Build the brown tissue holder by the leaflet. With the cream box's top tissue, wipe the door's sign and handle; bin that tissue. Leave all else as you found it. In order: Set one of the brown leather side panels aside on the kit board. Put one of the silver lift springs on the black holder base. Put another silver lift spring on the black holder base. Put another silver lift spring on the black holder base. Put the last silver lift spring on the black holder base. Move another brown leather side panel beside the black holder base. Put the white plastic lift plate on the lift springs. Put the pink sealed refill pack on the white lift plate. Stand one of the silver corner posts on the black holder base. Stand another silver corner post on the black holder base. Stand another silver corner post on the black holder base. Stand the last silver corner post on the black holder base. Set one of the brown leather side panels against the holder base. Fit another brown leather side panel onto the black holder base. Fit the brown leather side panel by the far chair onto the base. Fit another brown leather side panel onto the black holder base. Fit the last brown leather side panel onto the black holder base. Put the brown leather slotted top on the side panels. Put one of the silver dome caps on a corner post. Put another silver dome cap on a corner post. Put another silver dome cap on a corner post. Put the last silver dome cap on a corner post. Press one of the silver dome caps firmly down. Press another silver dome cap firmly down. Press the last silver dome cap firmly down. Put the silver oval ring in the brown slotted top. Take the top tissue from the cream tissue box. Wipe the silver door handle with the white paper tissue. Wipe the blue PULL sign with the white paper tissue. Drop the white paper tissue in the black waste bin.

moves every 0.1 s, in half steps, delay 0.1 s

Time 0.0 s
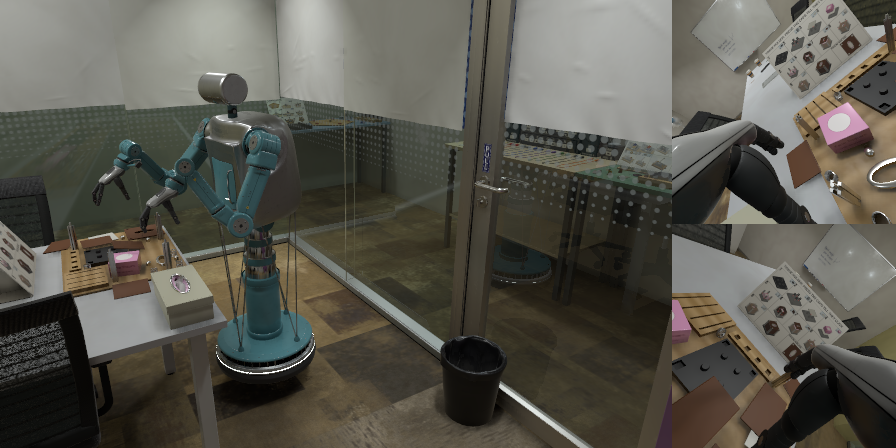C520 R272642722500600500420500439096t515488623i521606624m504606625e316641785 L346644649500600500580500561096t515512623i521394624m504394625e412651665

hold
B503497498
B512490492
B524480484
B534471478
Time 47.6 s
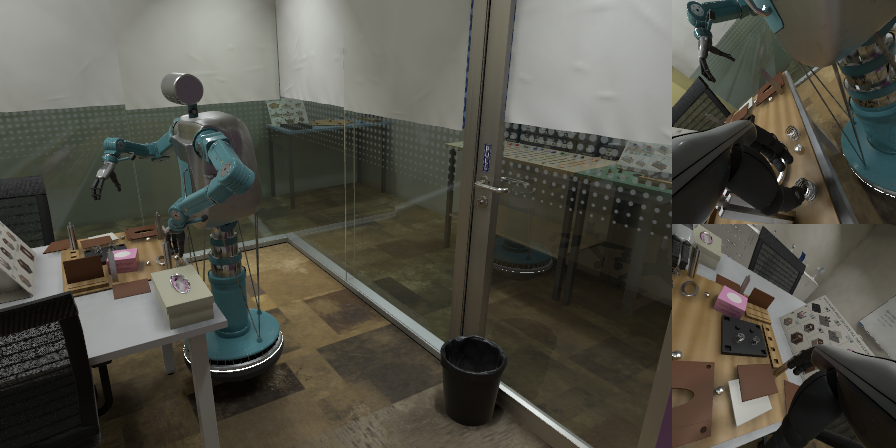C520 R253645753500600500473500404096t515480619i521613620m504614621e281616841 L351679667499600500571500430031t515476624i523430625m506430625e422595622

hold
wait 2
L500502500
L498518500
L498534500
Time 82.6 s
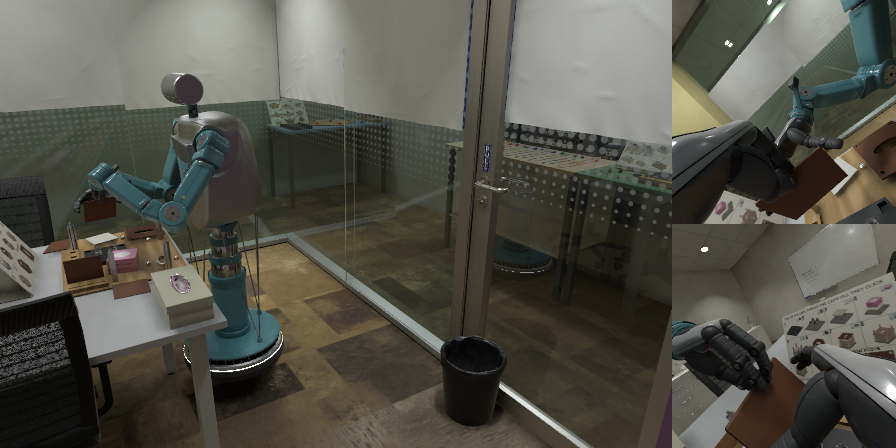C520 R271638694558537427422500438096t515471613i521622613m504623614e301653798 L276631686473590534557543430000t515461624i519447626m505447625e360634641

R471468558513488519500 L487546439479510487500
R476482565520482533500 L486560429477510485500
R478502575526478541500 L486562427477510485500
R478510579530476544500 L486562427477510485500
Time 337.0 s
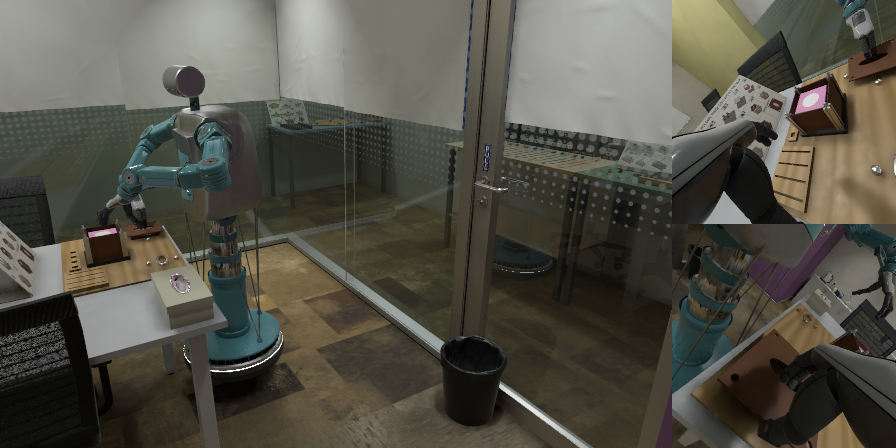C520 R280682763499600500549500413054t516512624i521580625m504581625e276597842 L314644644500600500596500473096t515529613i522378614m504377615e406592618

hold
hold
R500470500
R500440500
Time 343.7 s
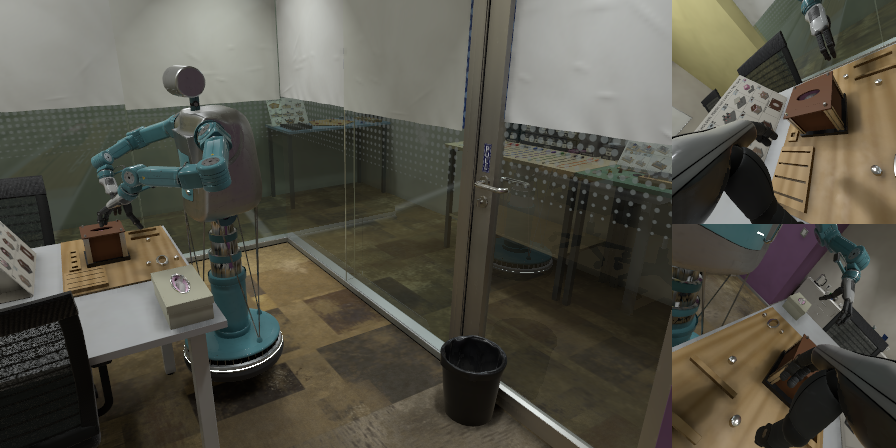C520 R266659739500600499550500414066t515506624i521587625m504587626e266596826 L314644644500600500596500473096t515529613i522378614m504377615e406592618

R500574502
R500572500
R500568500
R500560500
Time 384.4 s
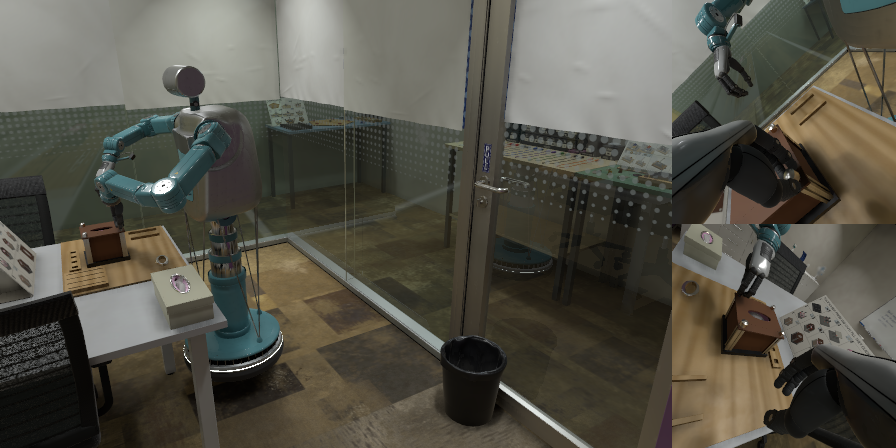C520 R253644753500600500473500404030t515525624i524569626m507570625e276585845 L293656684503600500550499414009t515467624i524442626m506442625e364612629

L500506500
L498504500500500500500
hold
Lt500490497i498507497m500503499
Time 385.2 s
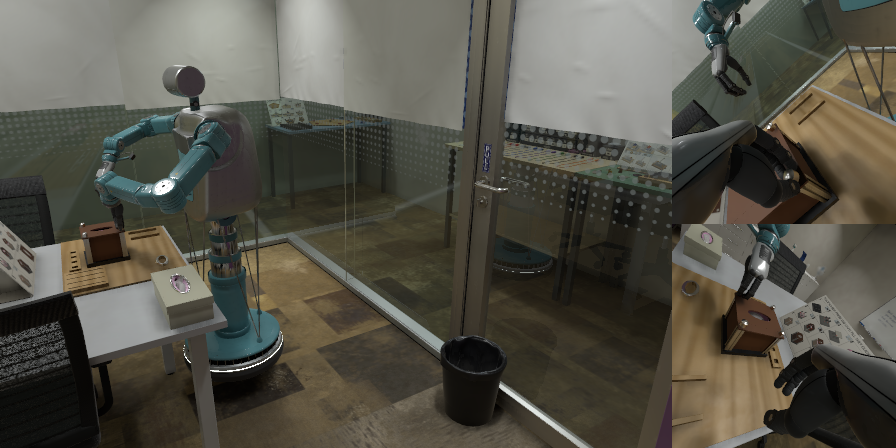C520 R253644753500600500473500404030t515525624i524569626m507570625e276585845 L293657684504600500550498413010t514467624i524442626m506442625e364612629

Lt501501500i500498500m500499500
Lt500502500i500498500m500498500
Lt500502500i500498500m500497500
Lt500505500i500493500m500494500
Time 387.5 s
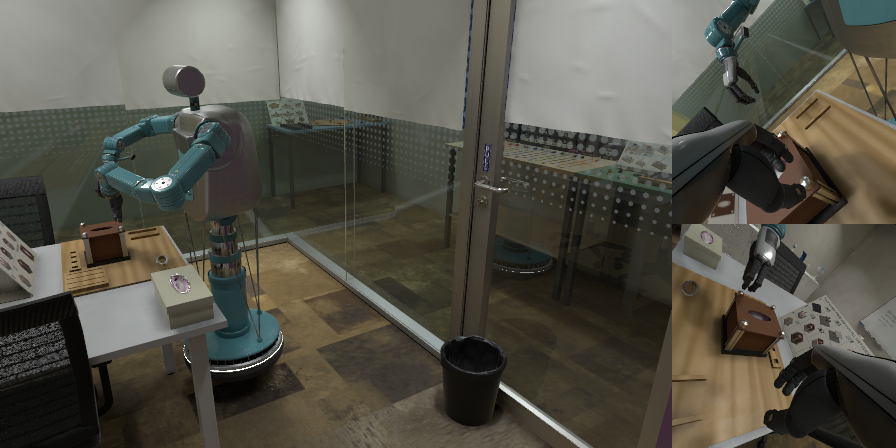C520 R253644753500600500473500404030t515525624i524569626m507570625e276585845 L293649684500600500550500413034t531470625i525418627m506423628e364609628

Lt522439457i501453476m498435476
Lt496450461i500475483m498458476
Lt486471478i500490492m499483485
Lt493492495i498501501m499496496
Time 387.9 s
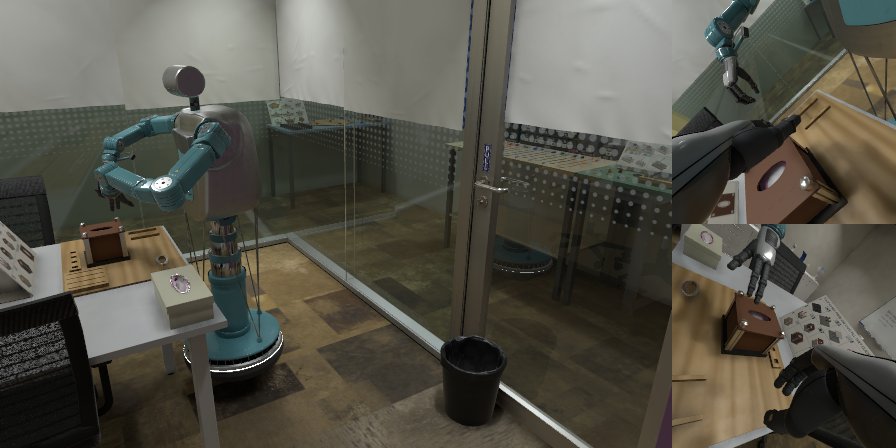C520 R253644753500600500473500404030t515525624i524569626m507570625e276585845 L293648684500600500550500413033t565404579i527362603m505351607e364609628

Lt497506505i493523517m499521514
Lt493521512i490555526m499569520
Lt481535511i493578519m501599488
Lt470544501i498569505m502581458
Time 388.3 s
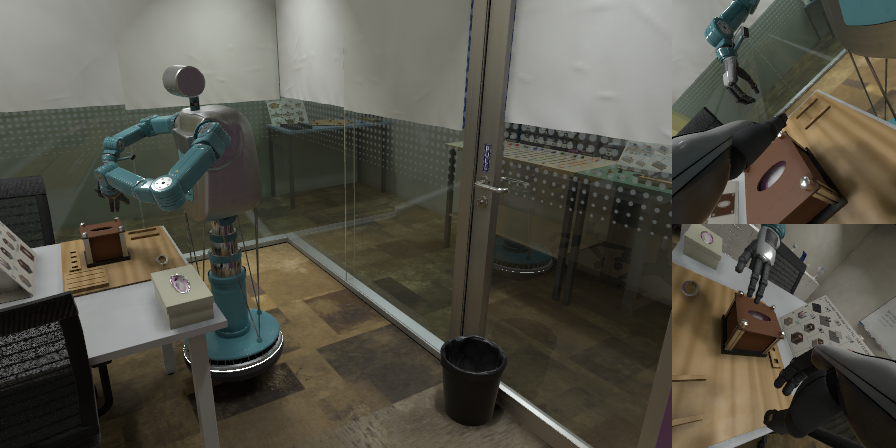C520 R253644753500600500473500404030t515525624i524569626m507570625e276585845 L293649684500600500550500413011t557406583i520384619m504376621e364609628

Lt472537494i501540497m502539455
Lt481522493m501509477
Lt492509496m501502493
Lt497503499i500502500m500500495
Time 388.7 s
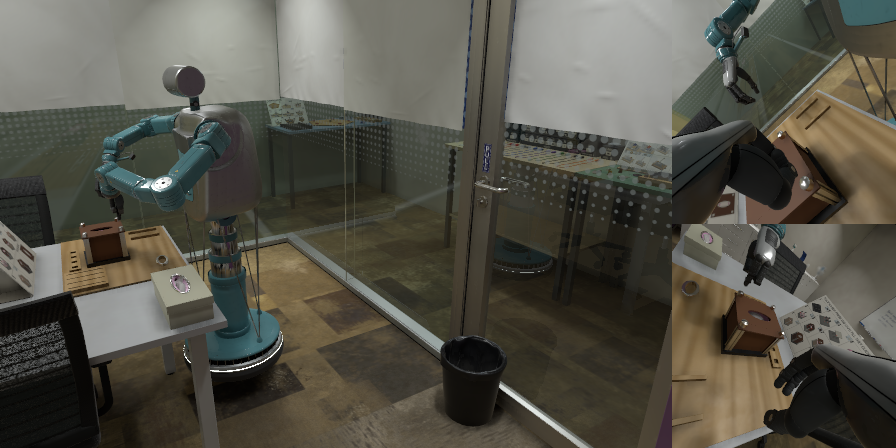C520 R253644753500600500473500404030t515525624i524569626m507570625e276585845 L293649684500600500550500413000t525452582i517450625m506456579e364609628

L500508500t497503498i500502500m500500496
L500524500
L500532500
L500528500
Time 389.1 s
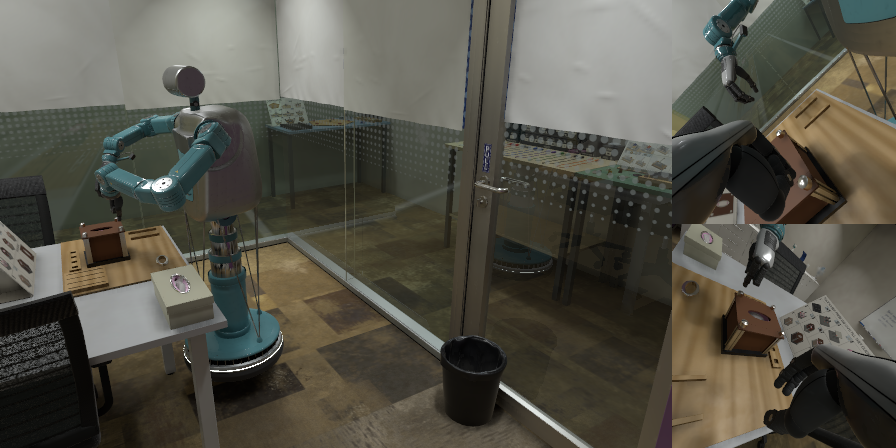C520 R253644753500600500473500404030t515525624i524569626m507570625e276585845 L293651684500600500550500413000t522455580i517452625m506456575e365610628

L500520500
L500516500
L500512500
L500510498500500498500
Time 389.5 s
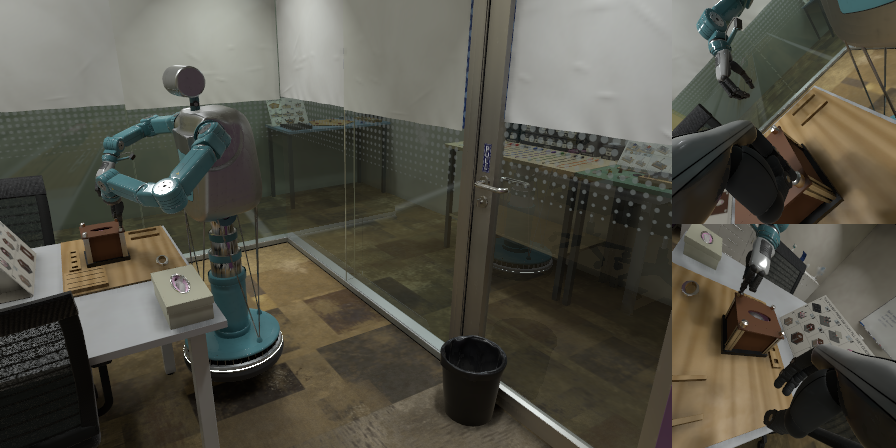C520 R253644753500600500473500404030t515525624i524569626m507570625e276585845 L293655684500600500550500413000t521456580i518455624m506456575e365612629

hold
Li499497501
hold
L498498496i499496501
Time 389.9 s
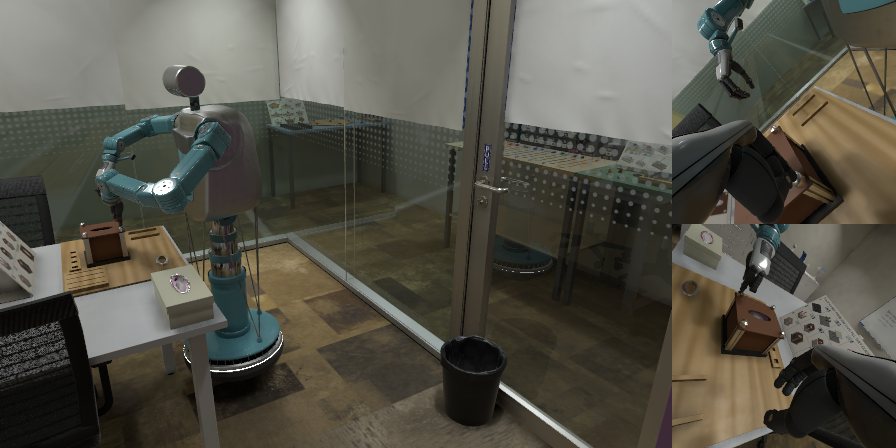C520 R253644753500600500473500404030t515525624i524569626m507570625e276585845 L293655684500600501550500413000t521456580i518455624m506456575e365612629

L489478491i499495502
L465468480
L438478465i500498501
L419492454
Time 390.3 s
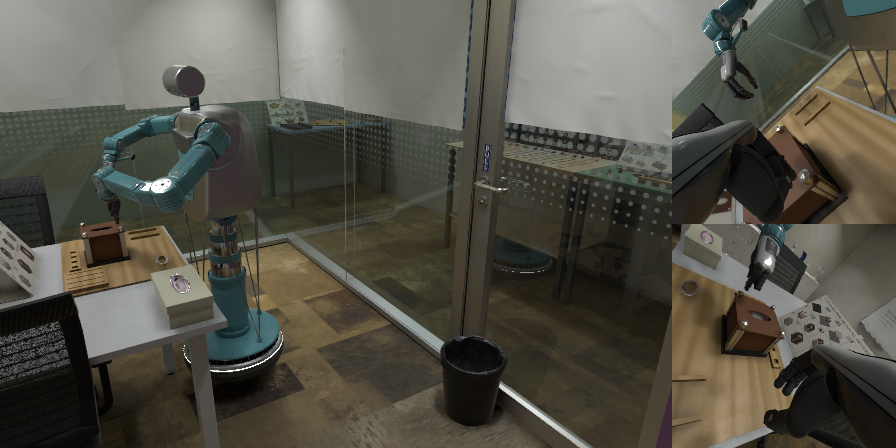C520 R253644753500600500473500404030t515525624i524569626m507570625e276585845 L289652682501600500550500413000t521456580i517452625m506456575e362610629

L411498449i500501500
L417500452i500501500
L430504460
L452512473
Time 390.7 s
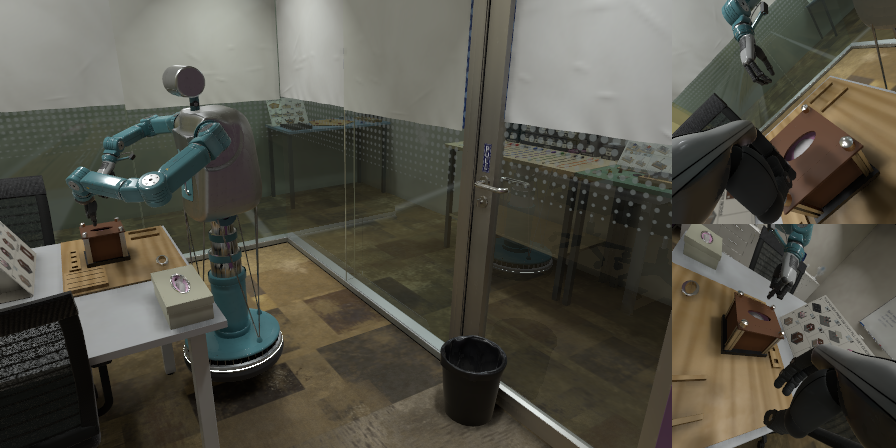C520 R253644753500600500473500404030t515525624i524569626m507570625e276585845 L272651672501600501550500413000t521456580i517452624m506456575e350607635

L477522487
L494526496
L500522498
L500514500
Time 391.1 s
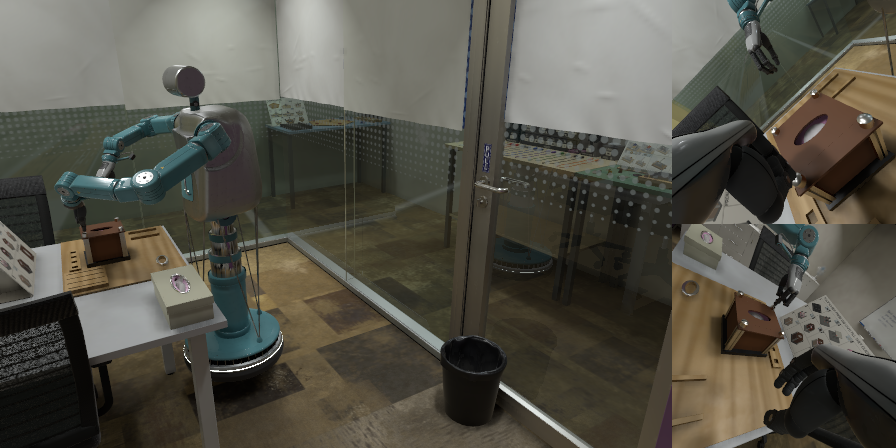C520 R253644753500600500473500404030t515525624i524569626m507570625e276585845 L266655668501600500550500413000t521456580i517452624m506456575e345607639

hold
hold
hold
L496490506
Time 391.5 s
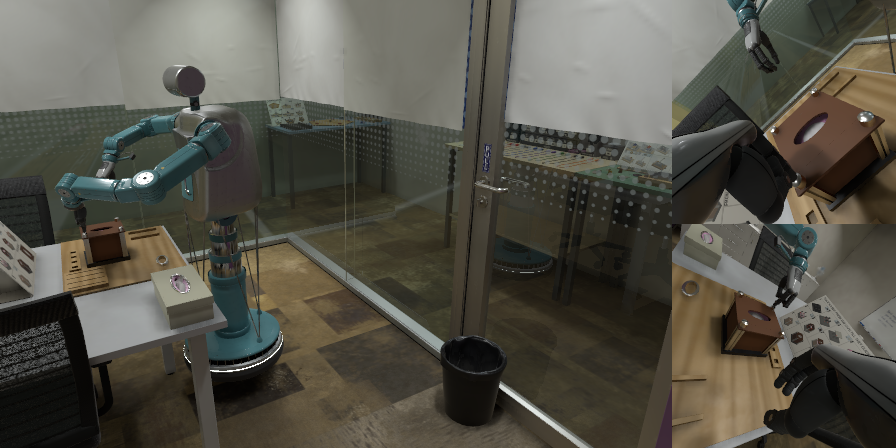C520 R253644753500600500473500404030t515525624i524569626m507570625e276585845 L265655668500600501550500413000t521456580i518455624m506456575e345608639

L489472519i499497501e488482501
L471470548i499498501
L458486574i500499500
L451496587
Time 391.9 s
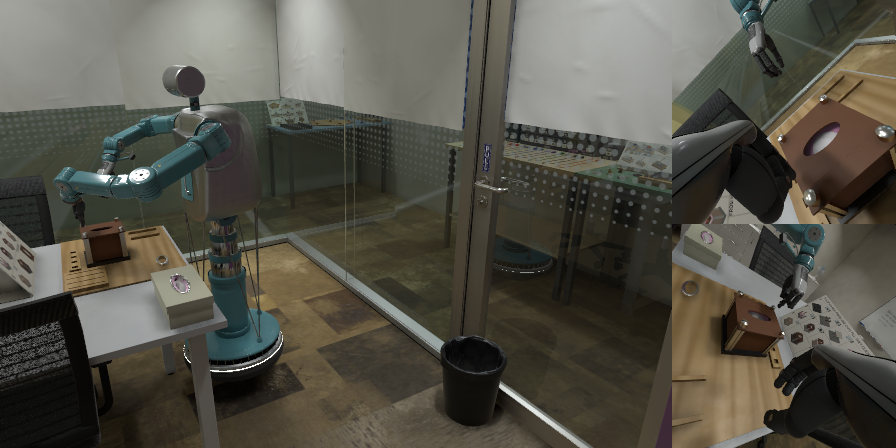C520 R253644753500600500473500404030t515525624i524569626m507570625e276585845 L261651675501600500550500413000t521456580i517452625m506456575e341605640

L449498587
L454502577
L463508562i500498501
L480518535
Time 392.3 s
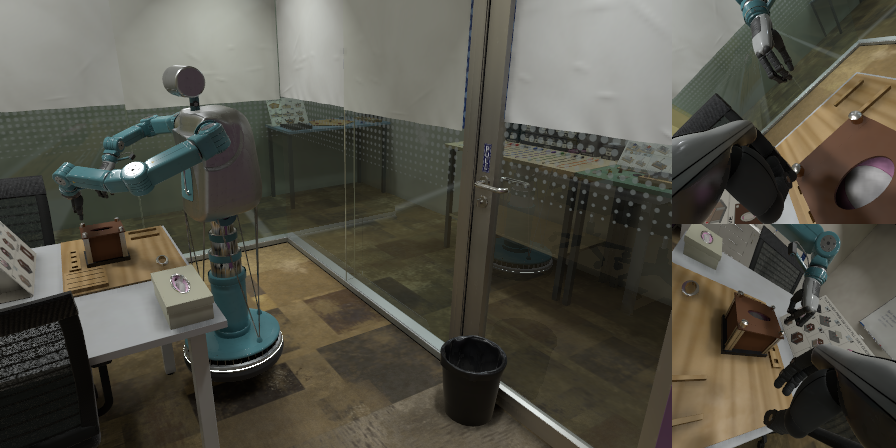C520 R253644753500600500473500404030t515525624i524569626m507570625e276585845 L251651692501600500550500413000t521456580i518454624m506456575e330604654

L493524512
L500524500
L500518500
L500512500
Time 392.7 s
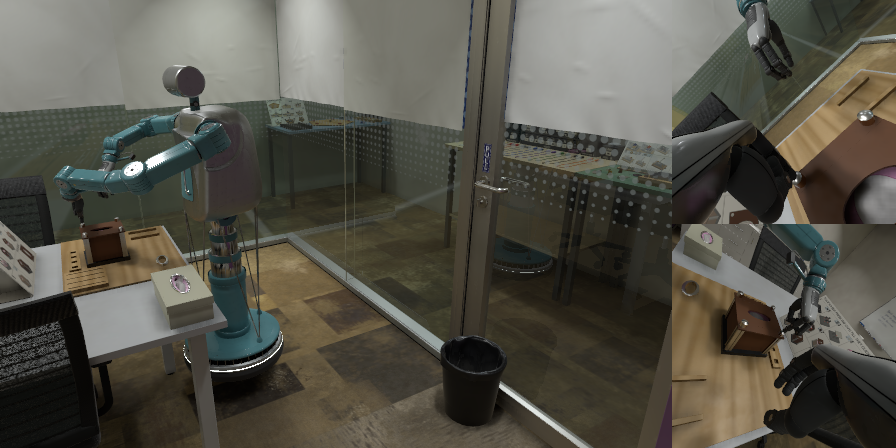C520 R253644753500600500473500404030t515525624i524569626m507570625e276585845 L249655696501600500550500413000t521456580i518453624m506456575e328604659

Li499498500
hold
Li499497501
L504506498i499497501
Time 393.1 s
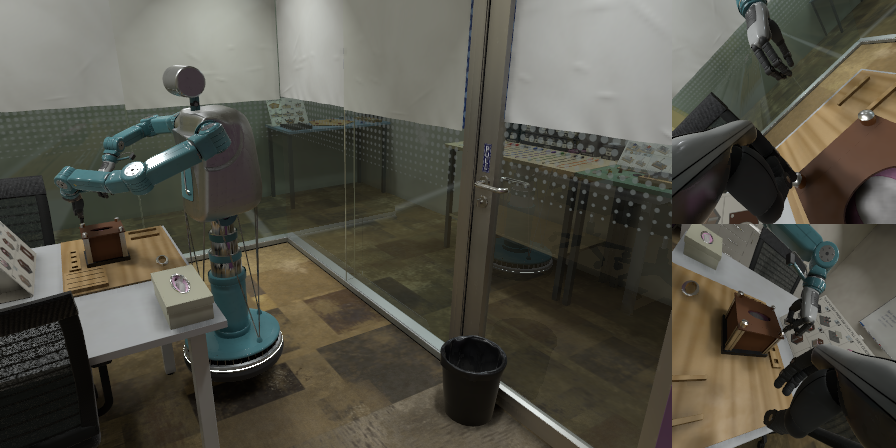C520 R253644753500600500473500404030t515525624i524569626m507570625e276585845 L249655696500600500550500413000t521456580i518455623m506456575e328605659

L510488501
L523472509i499496501e514494469
L547472525i499498501
L574486542i500499500
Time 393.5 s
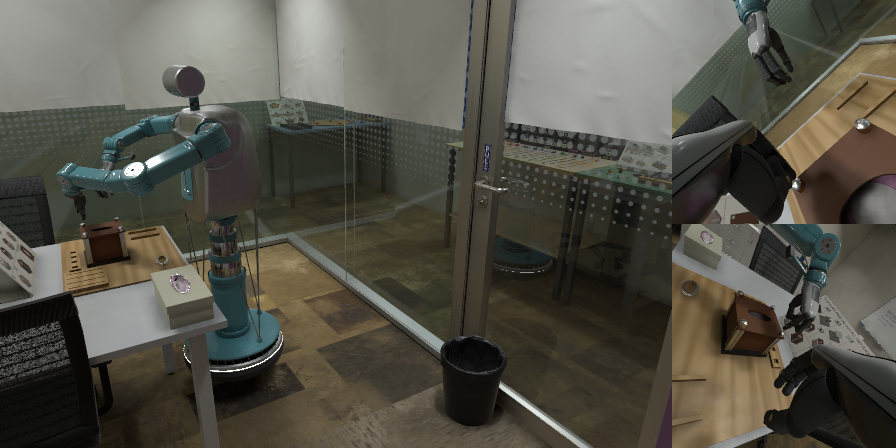C520 R253644753500600500473500404030t515525624i524569626m507570625e276585845 L254651698500600500550500413000t521456580i517451625m506456575e331605653

L587498549i500501500
L587500549
L579502546
L564508537
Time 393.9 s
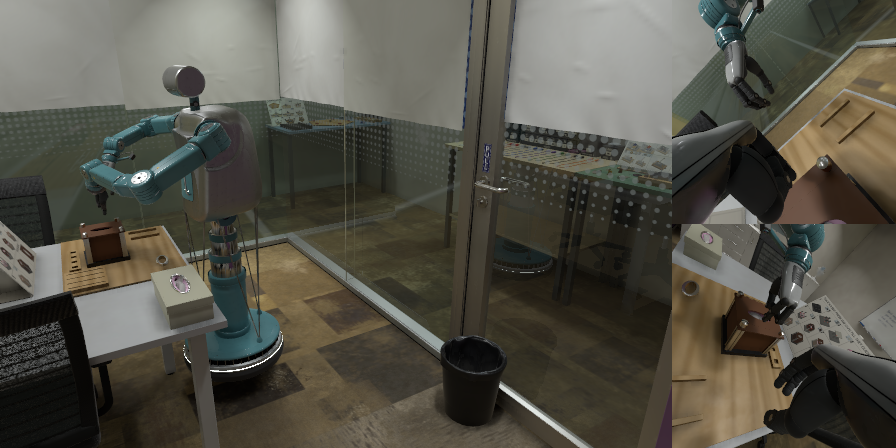C520 R253644753500600500473500404030t515525624i524569626m507570625e276585845 L270651707500600500550500414000t521456580i517453624m506456575e338609647

L537518522
L512524507
L502524500
L500520500
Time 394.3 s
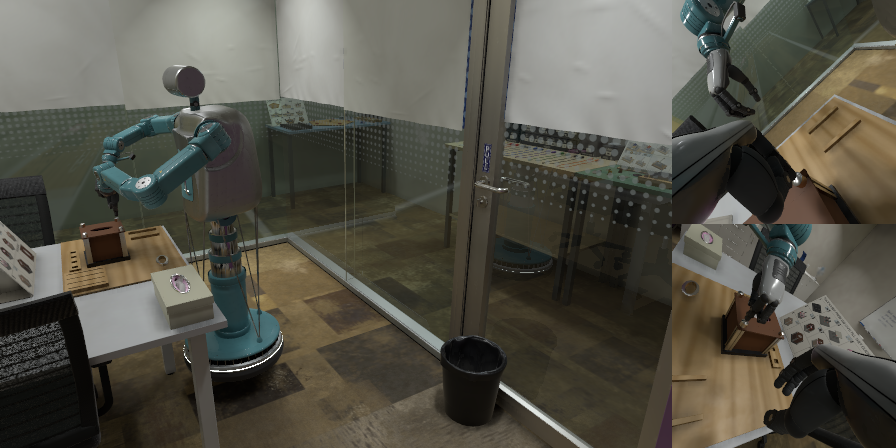C520 R253644753500600500473500404030t515525624i524569626m507570625e276585845 L277655711500600500550500413000t521456580i517453624m506456575e343613645

hold
hold
hold
R500496500 L500504498i499497501
R500480500e506498502 L502490498498500500500i499496501e507496510
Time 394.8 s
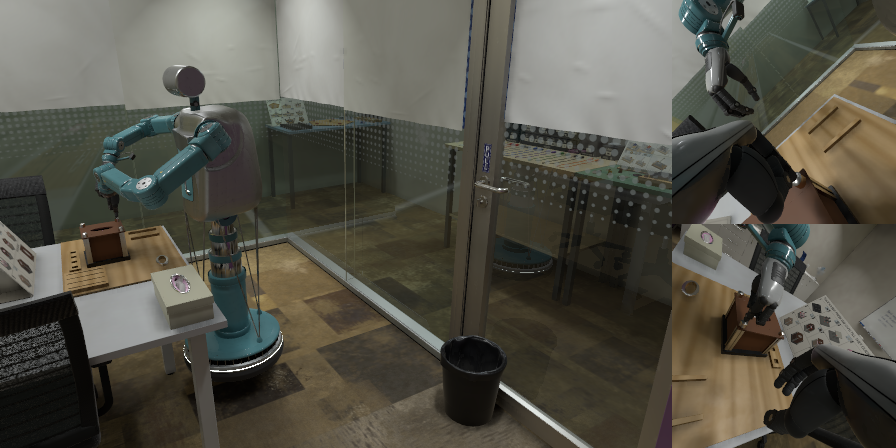C520 R253644753500600500473500404030t515525624i524569626m507570625e276585845 L277655712500600501550500413000t521456580i518454624m506456575e343614646

R500462500e512496501 L500472498e513488519
R500456500e512490499 L500456500i500499500e513478523
R500460500e512488499 L502458502e511476523
R498472500e510496497 L498470500e509482520
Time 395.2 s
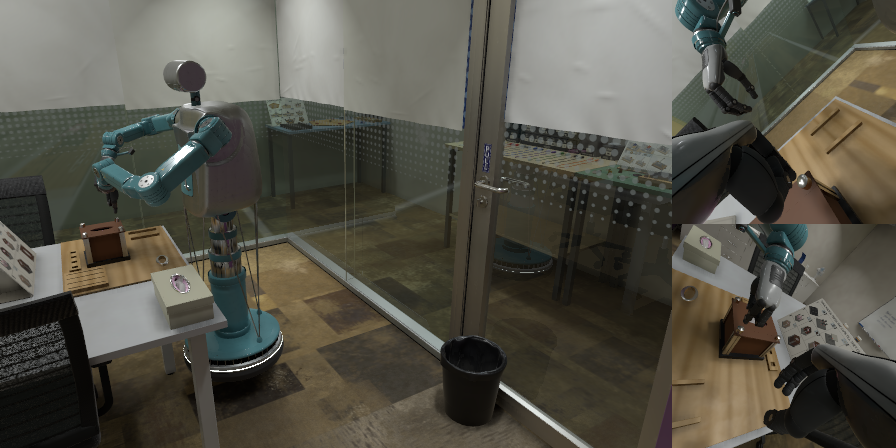C520 R253637753500600500473500404030t515525624i524569626m507570625e278584846 L277650711500600500550500413000t521456580i517453624m506456575e344611649

Re508508498 Li500498501e507498516
L500500500i500498501
hold
hold
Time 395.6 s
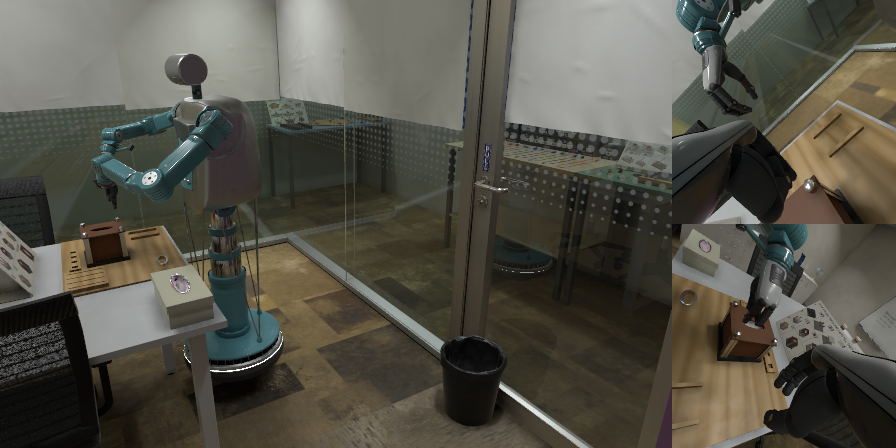C520 R253634753500600500473500404030t515525624i524569626m507570625e279584845 L277646711500600500550500413000t521456580i518453624m506456575e346610652

hold
L514494491500490500500
L529492480500478500500
L550512467500462500500
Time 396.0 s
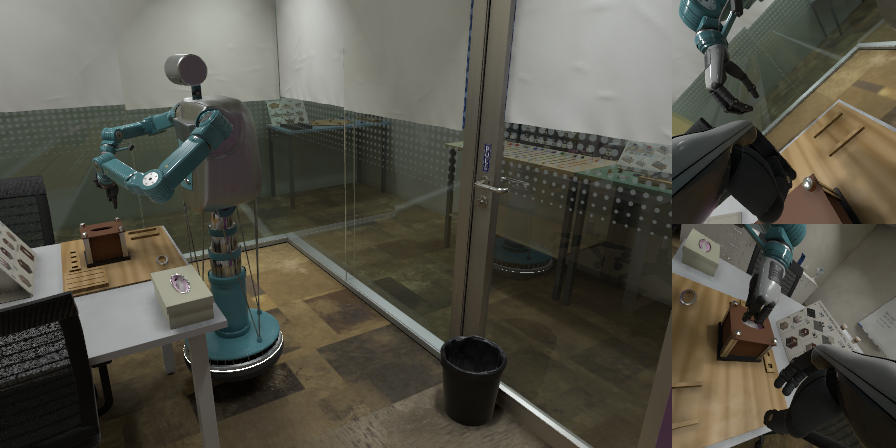C520 R253634753500600500473500404030t515525624i524569626m507570625e279584845 L280645709500600500557500418000t521456580i518452625m506456575e349611649

L566536456500450500500
L575550452502444500500
L575550452500442500500
L575550452500442500500
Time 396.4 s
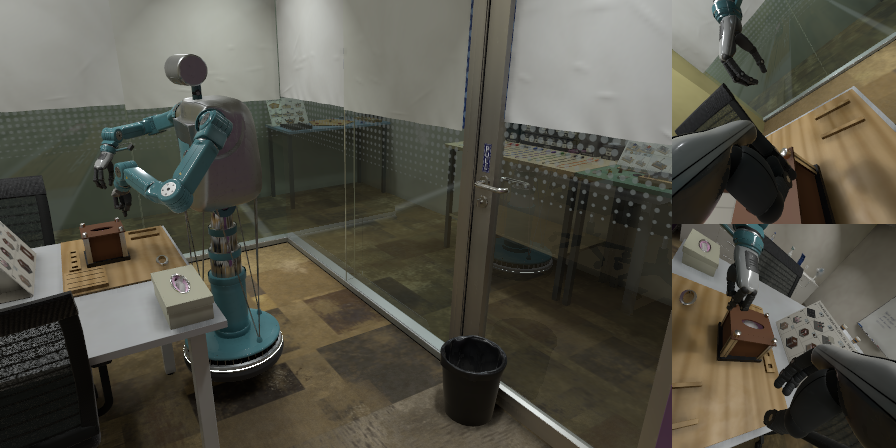C520 R253634753500600500473500404030t515525624i524569626m507570625e279584845 L295654700500600500584500446000t521456580i518452625m506456575e370618642

L575552450500442498500
L577552450500442498500
L575552450498442500500
L575552452498442500500
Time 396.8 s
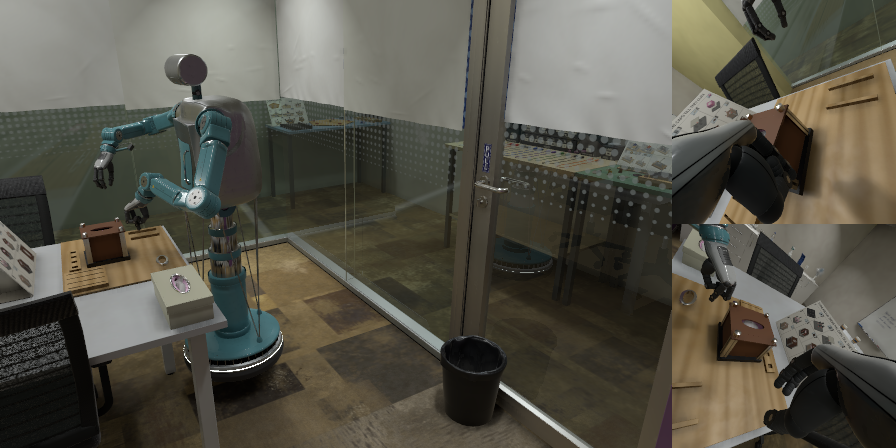C520 R253634753500600500473500404030t515525624i524569626m507570625e279584845 L309663690500600501598500480000t521456580i518452625m506456575e388622642

L575552452500442500500
L575550450500444500500
L571548452498446500500
L556544463498456498500
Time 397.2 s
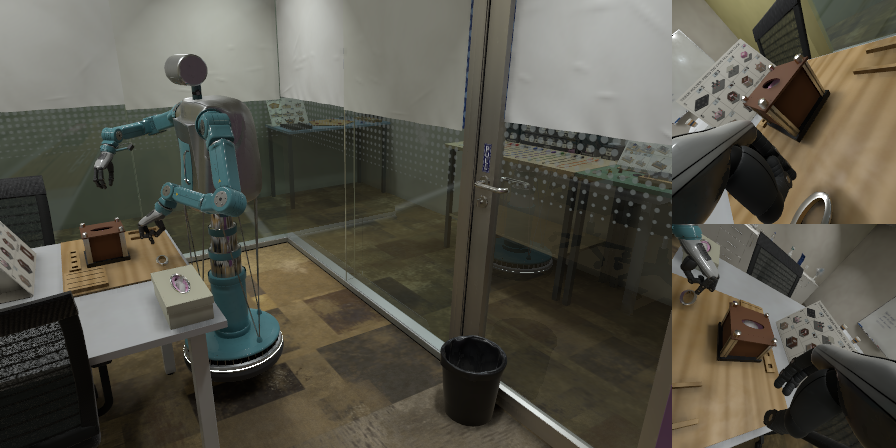C520 R253634753500600500473500404030t515525624i524569626m507570625e279584845 L327675679500600501596500526000t521456580i518452625m506456575e414623647

L541540474498468498500
L521524487498484500500
hold
hold
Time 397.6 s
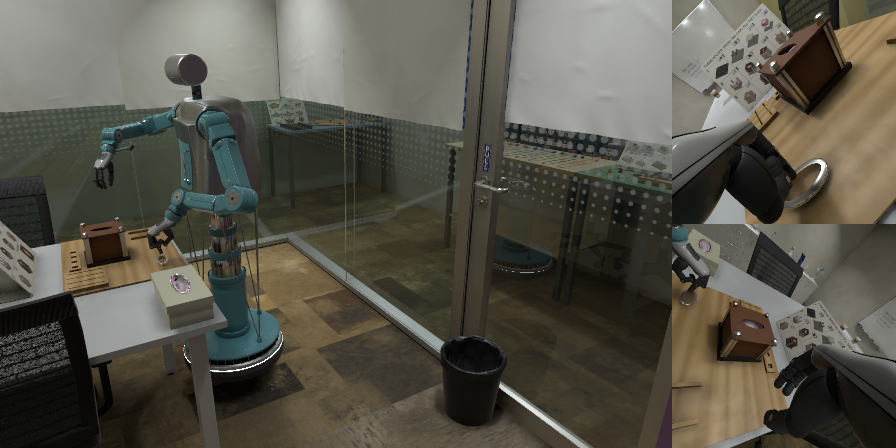C520 R253634753500600500473500404030t515525624i524569626m507570625e279584845 L332680675500600500592500540000t521456580i518452625m506456575e419623649

hold
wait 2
Lt500500502i499497501
Lt499501516i498483504m500499511
Lt497517537i500465504m499491531
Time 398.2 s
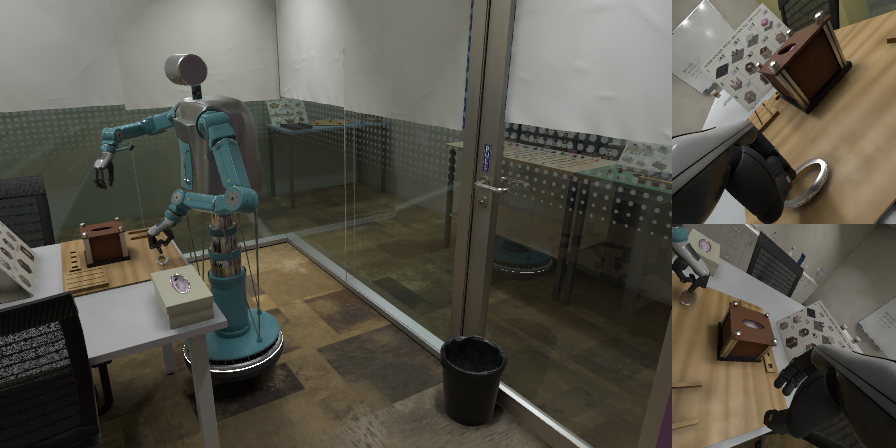C520 R253634753500600500473500404030t515525624i524569626m507570625e279584845 L332680675500600500592500540000t521455584i517447626m506457577e419623649

Lt495546541i502456501m498462547
Lt496552527i504460497m498441538
Lt497540507i504473495m499447518
Lt499519497m500474502
